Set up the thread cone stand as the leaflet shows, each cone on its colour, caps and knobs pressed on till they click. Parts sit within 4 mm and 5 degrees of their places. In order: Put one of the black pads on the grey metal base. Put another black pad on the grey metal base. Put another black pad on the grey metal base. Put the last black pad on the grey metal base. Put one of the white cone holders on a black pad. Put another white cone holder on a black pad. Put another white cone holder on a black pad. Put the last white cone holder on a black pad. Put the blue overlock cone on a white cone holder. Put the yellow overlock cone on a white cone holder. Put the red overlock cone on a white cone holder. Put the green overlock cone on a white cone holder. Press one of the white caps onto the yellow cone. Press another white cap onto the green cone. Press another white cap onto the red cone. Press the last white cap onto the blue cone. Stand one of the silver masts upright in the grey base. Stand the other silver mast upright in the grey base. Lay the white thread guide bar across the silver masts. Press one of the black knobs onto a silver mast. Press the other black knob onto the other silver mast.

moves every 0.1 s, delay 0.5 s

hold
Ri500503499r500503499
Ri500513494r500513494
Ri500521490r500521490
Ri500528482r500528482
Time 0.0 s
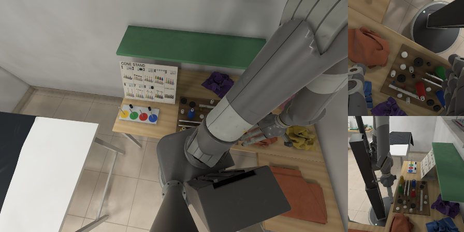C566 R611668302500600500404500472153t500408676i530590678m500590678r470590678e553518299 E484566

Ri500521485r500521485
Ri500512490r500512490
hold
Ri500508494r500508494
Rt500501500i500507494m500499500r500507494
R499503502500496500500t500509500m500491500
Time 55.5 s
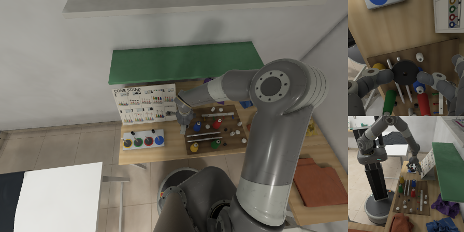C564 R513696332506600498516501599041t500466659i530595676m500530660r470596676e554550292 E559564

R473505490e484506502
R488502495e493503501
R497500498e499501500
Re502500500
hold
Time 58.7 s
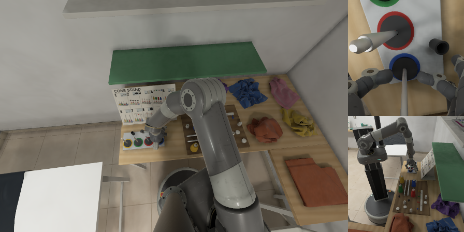C564 R472728318500600501516499599044t500464659i530595676m500531661r470596676e519573303 E559564

R511483502i500509493r500507494
R521483505499498500500i500505496
R534485510498496500500r500503498
R549489515498495500500
R558493518499493500500t500505497i500501499m500495497
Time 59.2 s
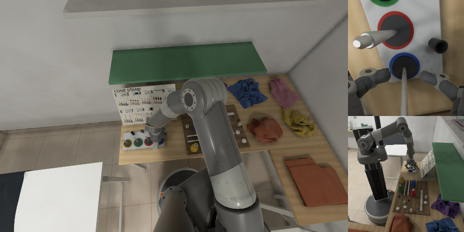C564 R473727318500600501516499599053t500461661i530617663m500537663r470619662e519572302 E559564

R561496519499493500500e552497501
R558499520500493500500e550502501
R552502522500492500500m500497499e542504500
R543505525500491500500m500496500e533509501
R533508527500490499500e526514503
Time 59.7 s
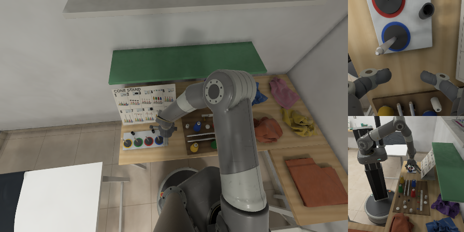C564 R491719323500600499508501600052t500462660i530623659m500537663r470625657e534565302 E559564

R523508526501490499500t500502500i500501499m500494499r500499501e519516504
R514507522501491499500i500502498m500499500r500500499e511514504
R508505514501494500500t500504499i500501499m500496498r500499501e505509503
R503502506t500502500i500503497m500502500r500501499e501503501
Re499500500
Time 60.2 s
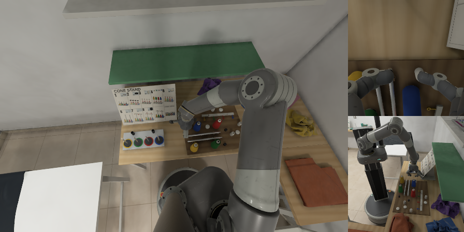C564 R519720336499600499492501600041t500466657i530623659m500530660r470625657e559566303 E559564

Rt500500501
Rr500501499
R500506500
R500519501
R500525501
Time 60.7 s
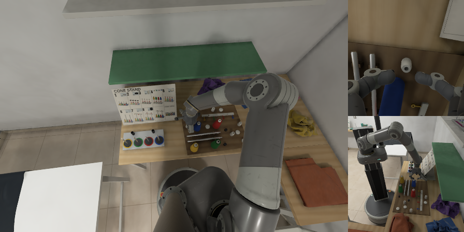C564 R525722344499600500481500598035t500469657i530622659m500527659r470625657e565572304 E559564

R500522501
R500513500
R500505499
hold
hold
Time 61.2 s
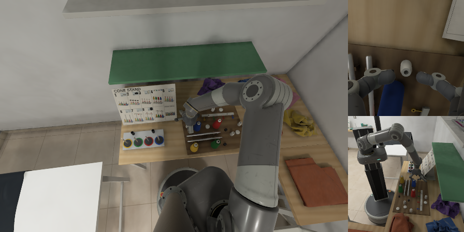C564 R525728345500600500481500598037t500469658i530622659m500529660r470623658e564575306 E559564

Rt500509500i500503498m500492500
Rt500512500m500488500
Rt500508500m500492500
Rt500501499i500499500m500499499r500500499
Rt500501498i500493506m500497497r500497502
Rt500502497m500495496r500493506
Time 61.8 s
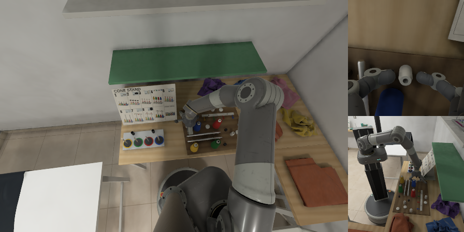C564 R525733345500600500481500598037t500469658i530622659m500529660r470623658e563580307 E559564

Rt500503498i500492506r500493506
Rt500504499i500492506m500494499r500494504
Ri500492506r500494504
Ri500492505r500495503
Rt500504499i500492505m500493498r500493504
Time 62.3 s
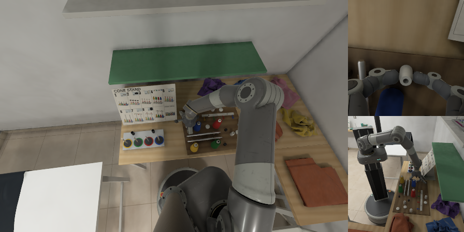C564 R525733345500600500481500598021t500476657i530621660m500521659r470618663e563580307 E559564

R500494499t500505498i500492505m500493497r500493504
R500482497i500492505r500493504
R498471492500501499500i500492504r500493503
R495466485500502499500
R489466482i500496502r500495502
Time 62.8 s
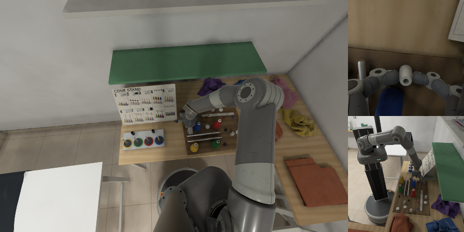C564 R525733345500600500481500598019t500477657i530609669m500520660r470609669e563580307 E559564

R483472483i500496502r500495502e496477489
R471477484499499500500
R456478487498497499500
R444479489498495499500
R438481489498494499500
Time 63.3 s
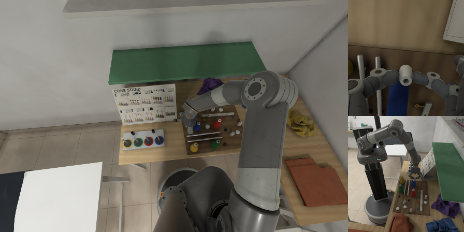C564 R523720340500600501483499598019t500478657i530598675m500520660r470598674e562569303 E559564

R437481490499493499500
R436482490500493500500
R436484489500493500500e465504501
R436486488500493500500e465507501
R435488488500493501500e462509499
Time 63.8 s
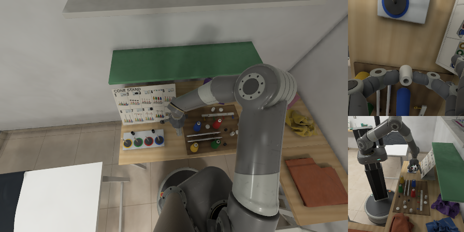C564 R501707333501600499477501597019t500478657i530595676m500520660r470594676e553560300 E559564

R435491486500493501500e460511497
R435493484501493501500e459513496
R436495483501494501500e459514494
R438498481501494501500e459517493
R440502479501493502500
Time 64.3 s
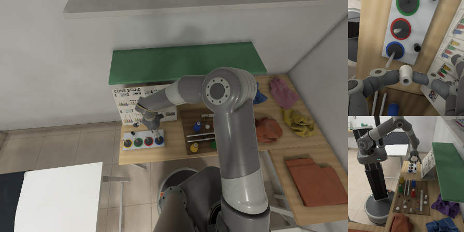C564 R465698326502600499464502593019t500478657i530595676m500520660r470594676e532561299 E559564

R449503480500494502500
R465503485500496501500
R481502491
R493501497
hold
